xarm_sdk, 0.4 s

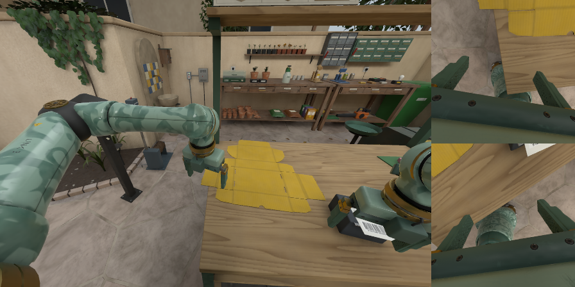R 460 -198 175, 11 0 -99, 0 -100 0, 110. L 461 205 173, 11 1 -99, 0 -100 -1, 110. Base. Head 25 33. Camera 170 38 520, 77 35 -54, 42 -91 0
right.set_servo_cartesian([460.0, -197.6, 174.8, -180.0, -6.1, 0.1])
right.set_gripper_position(850)
left.set_servo_cartesian([460.7, 205.3, 172.9, -179.4, -6.1, 0.1])
left.set_gripper_position(850)
base.move(0.0, 0.0, 0.0)
head.move(24.7, 32.6)

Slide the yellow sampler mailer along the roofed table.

right.set_servo_cartesian([459.7, -198.2, 174.8, -179.9, -6.1, 0.1])
left.set_servo_cartesian([460.4, 204.8, 173.2, -179.4, -6.1, 0.1])
base.move(6.8, 46.4, -1.0)
